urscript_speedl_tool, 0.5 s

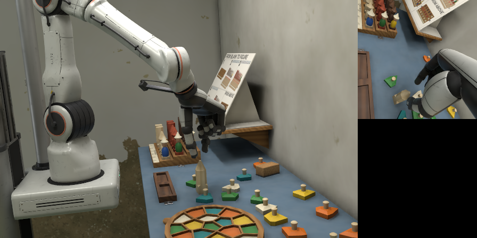R 39 297 1196, 1 100 0, 56 0 83, 21, tips 22 37 176, 22 97 178, 9 62 105, -14 57 94, -30 55 84. Base. Camera 433, -1 17 99, 100 8 0

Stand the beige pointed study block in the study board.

speedl(in_tool([0.002, 0.001, 0.032, 0.00, 0.00, -0.01]), a=5)
rq_move(206)
set_thumb([0.000, -0.008, 0.000])
set_index([0.000, 0.007, 0.000])
set_middle([0.000, 0.000, 0.000])
set_ring([0.000, 0.000, 0.000])
set_little([0.000, 0.000, 0.000])
set_base([0.000, 0.000, 0.000])
